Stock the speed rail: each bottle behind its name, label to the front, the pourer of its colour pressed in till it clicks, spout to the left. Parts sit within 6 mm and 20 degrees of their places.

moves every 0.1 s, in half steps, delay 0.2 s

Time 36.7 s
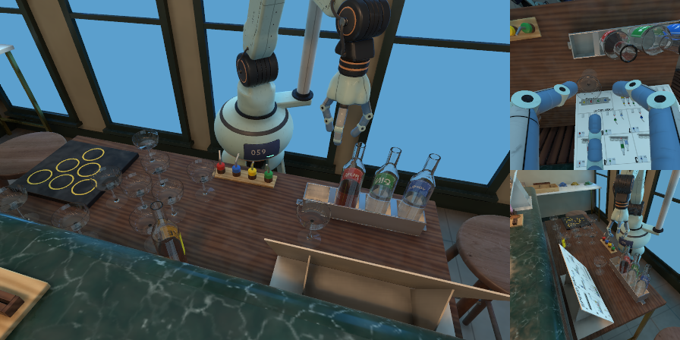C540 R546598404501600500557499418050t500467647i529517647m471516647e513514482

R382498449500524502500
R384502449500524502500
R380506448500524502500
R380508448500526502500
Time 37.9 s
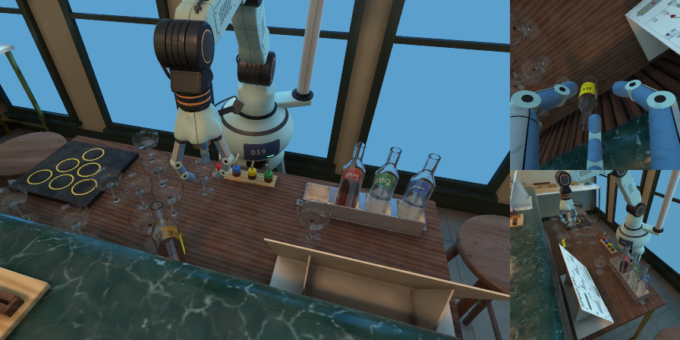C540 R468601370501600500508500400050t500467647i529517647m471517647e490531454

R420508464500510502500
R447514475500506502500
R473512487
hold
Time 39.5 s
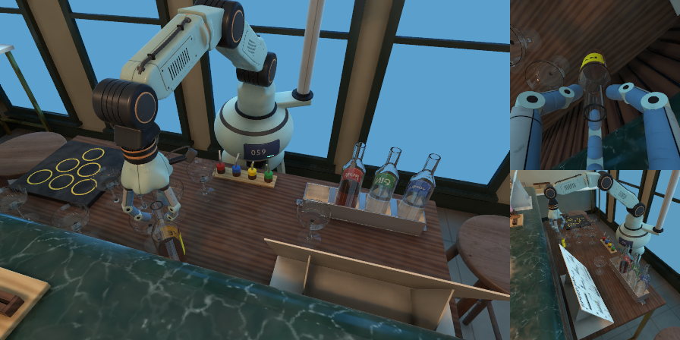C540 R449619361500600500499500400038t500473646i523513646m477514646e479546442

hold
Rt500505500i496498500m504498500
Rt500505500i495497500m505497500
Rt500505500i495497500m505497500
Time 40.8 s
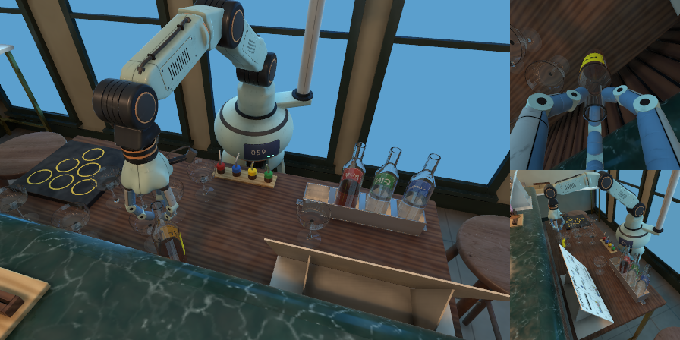C540 R449619361500600500499500400019t500482646i515509646m484509646e479546442

hold
R500496498
hold
hold
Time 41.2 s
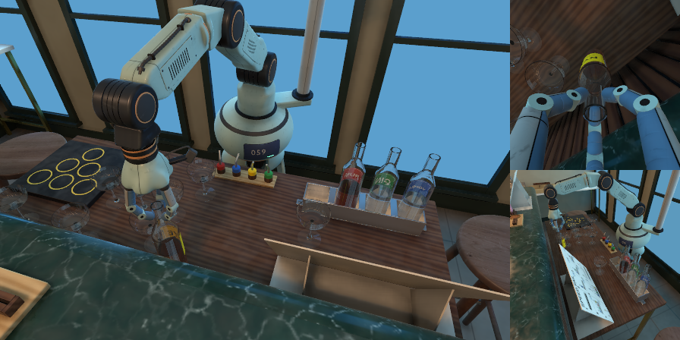C540 R449619361500600500499500400019t500482646i515509646m484509646e479546442

hold
R502480502
R505464505
R518452514
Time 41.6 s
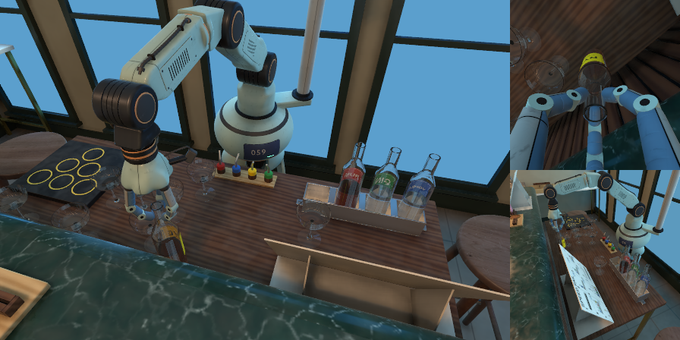C540 R449618361500600500499500400019t500482646i515509646m484509646e479546442

R535444529500498500500
R557440546500496500500
R573446558
R584452565500496500500i467478471m534482473
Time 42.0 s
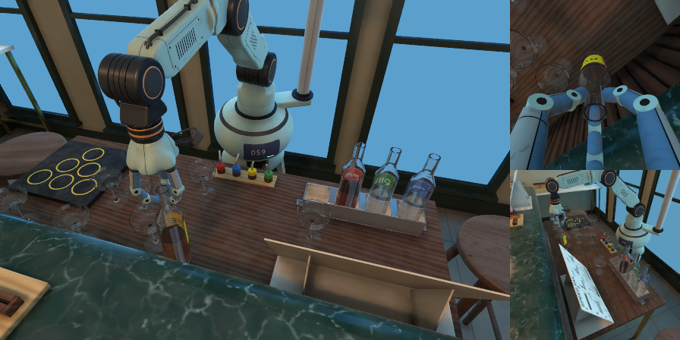C540 R457607366500600499501499400019t500482646i515509646m484509646e485537449

R590454568502494498500
R592456568502494498500
R594460568502496500500
R594464568502496500500
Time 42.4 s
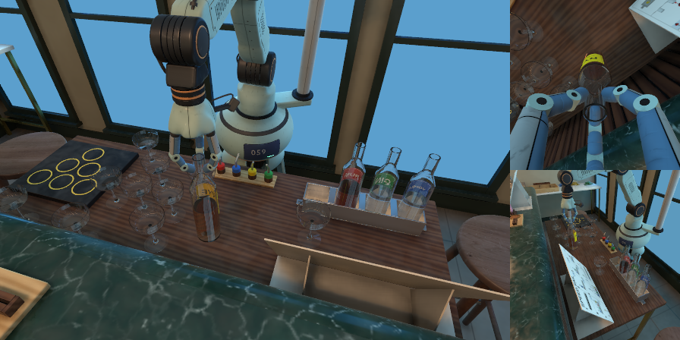C540 R476598381500600499504499400019t500482646i515509646m485509646e495522465

R594464566500494498500
R599466565500494498500
R599470565502494498500
R599474563502494498500
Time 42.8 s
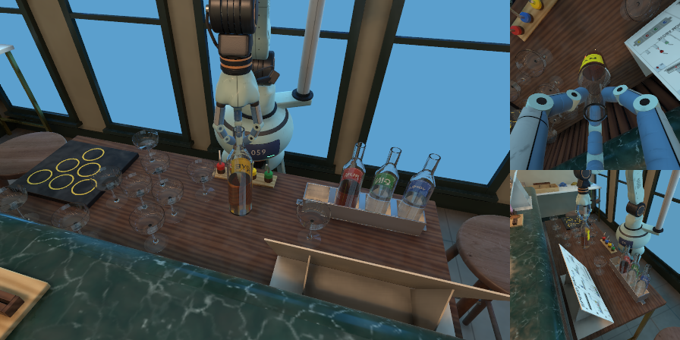C540 R497591395499600499508499400019t500482646i515509646m485509646e503514482

R603476561502494498500
R605482560502494498500
R608492556500494498500
R605502548500496498500
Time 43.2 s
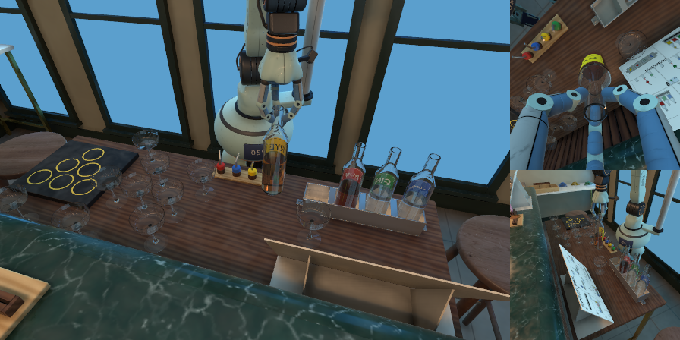C540 R519586409499600499513500401019t500482646i515509646m485509646e506510494

R598512541
R583522531502498498500
R566530520502496498500
R545532510
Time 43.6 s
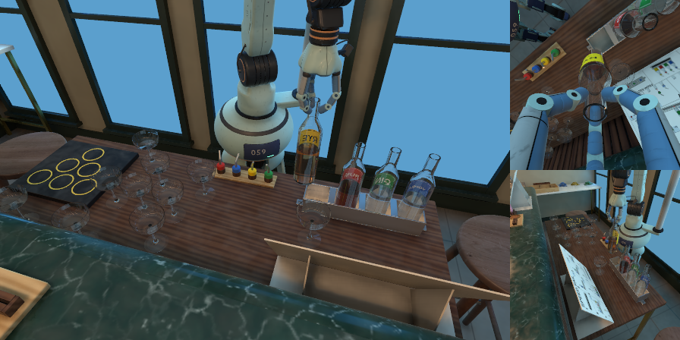C540 R540589418499600499515500401019t500482646i515509646m485509646e506510497

R526530505
R512528502
R504522501
R502514500
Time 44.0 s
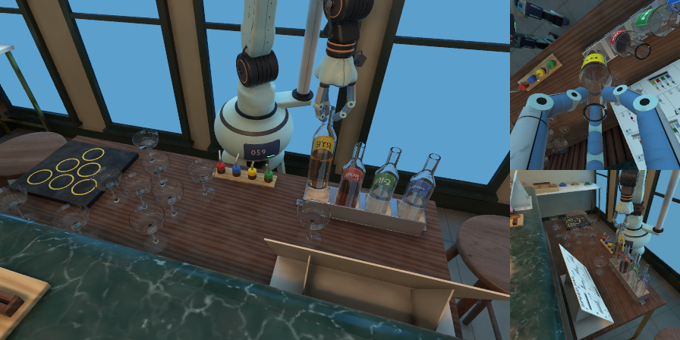C540 R547597420499600500516500401019t500482646i515509646m485509646e508510494

R500510500
R500504500
hold
hold
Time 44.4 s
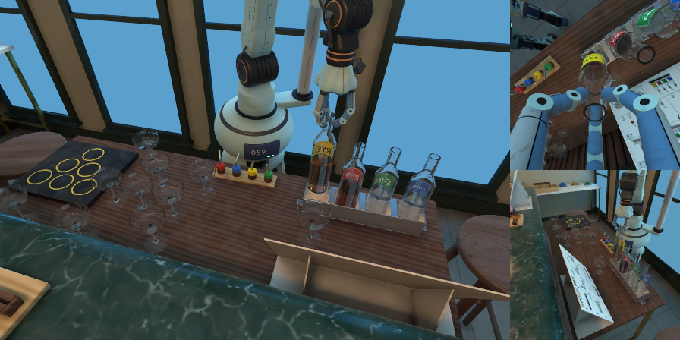C540 R547600420500600500516500401019t500482646i515509646m485509646e509510493

R502506498
R505516495498500498500
R505522495
R500526498
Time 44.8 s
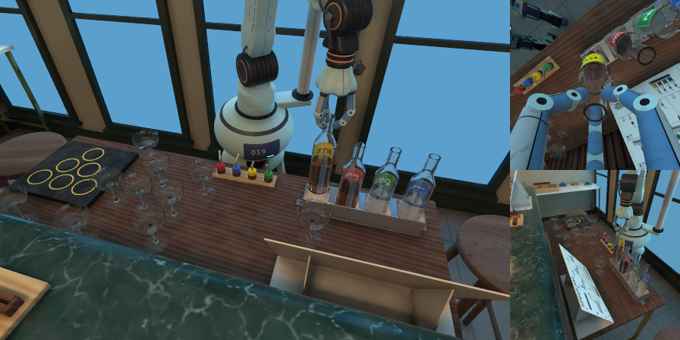C540 R548602419500600500516500401019t500482646i515509646m485509646e509511492

R500536500
R500542502
R500540502
R500534500
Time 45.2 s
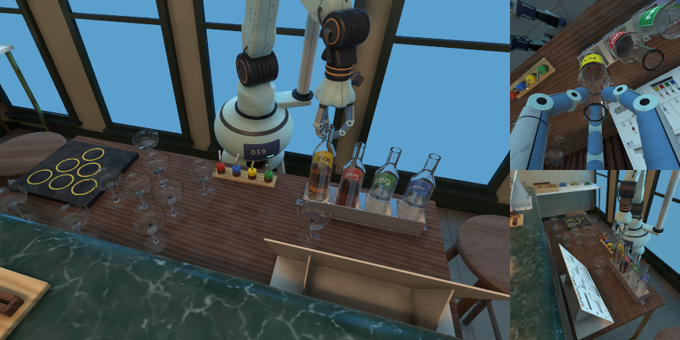C540 R548610419500600500516499401019t500482646i515509646m485509646e511512490

R500524500
R500518500
hold
R500500500i466478470m533481474
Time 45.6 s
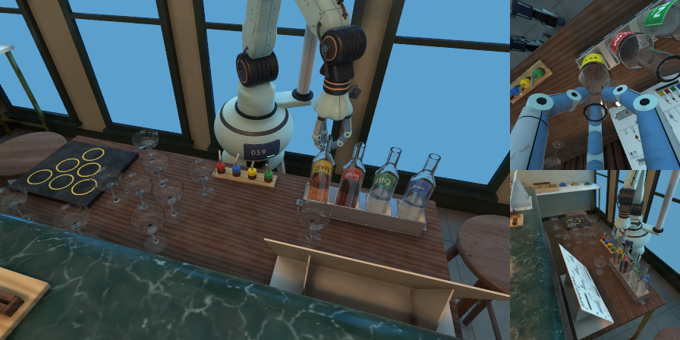C540 R548617419500600499516499401019t500482646i515509646m485509646e512513487

hold
hold
R500500500t500515493i481487488m518489489
R500502500t500501500i499500500m501500500
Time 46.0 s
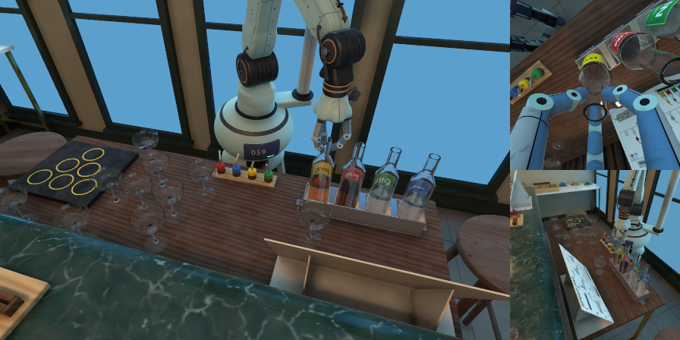C540 R548617419501600499516499401019t500482646i515509646m485509646e512513487

Rt500498500i502501500m498501500
Rt500496500i503502500m497502500
Rt500489499i509505499m491505499
Rt500488500i510505499m490505500
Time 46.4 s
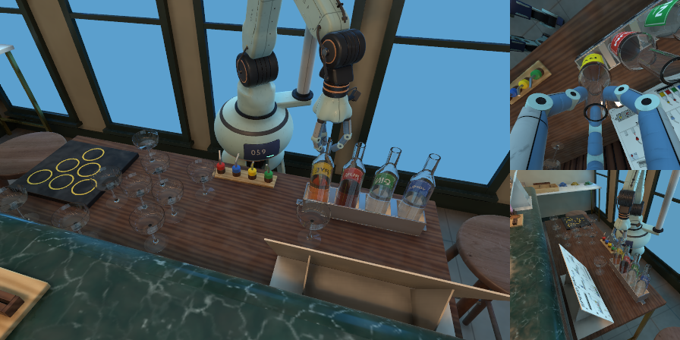C540 R548618419501600499516499401025t500480646i518511647m482511646e512513487

Rt500493500i507504500
Rt500498501m497502501
hold
R498502500m501500500
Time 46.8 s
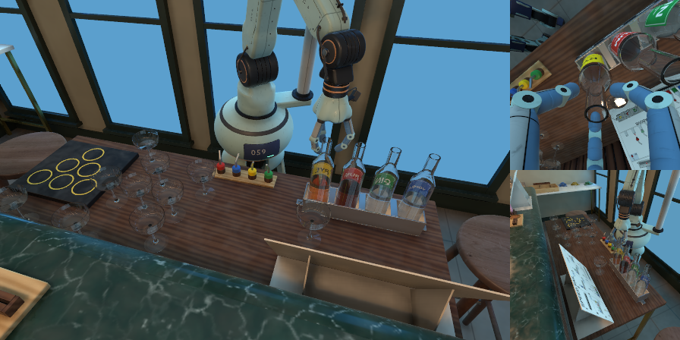C540 R548618419501600499516499401045t500470646i526515646m473515646e512513487

hold
hold
hold
R502480502t500497500i502501500m497501500
R500458502502498502500
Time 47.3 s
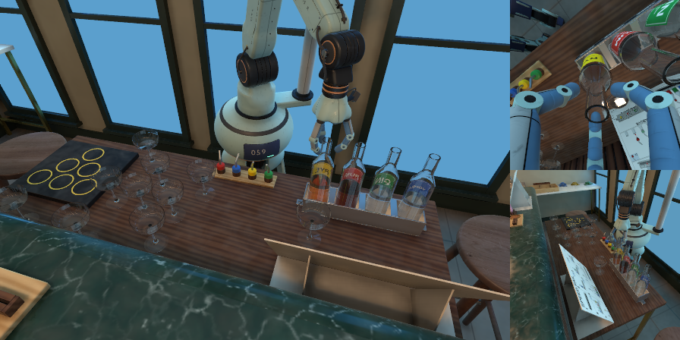C540 R548618419501600499516499401044t500470647i526515647m474515646e512513487

R492444503502494502500
R479438505500488500500
R449448518500476500500
R418466526502464502500
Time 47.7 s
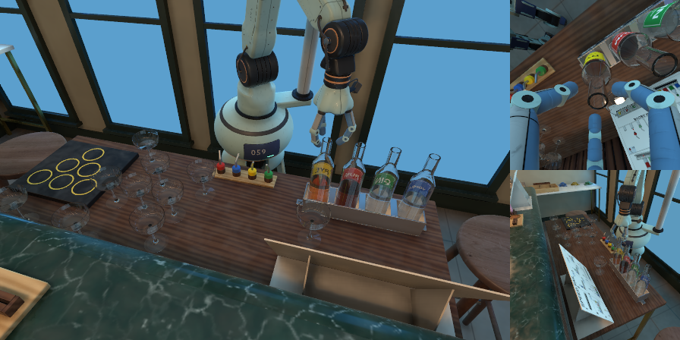C540 R547609420500600500519500402049t500467647i528516647m472516647e509511492

R397488531502452502500
R389506532502442502500
R385520532500434502500
R385532530500430502500
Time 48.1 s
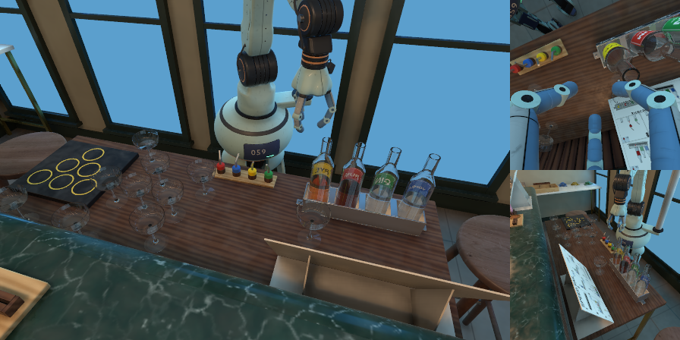C540 R528603425500600500548500412050t500467647i528516647m471516647e504508504

R389540530502428502500
R392546529501428504500
R394554527501428504500
R396560527501430504500
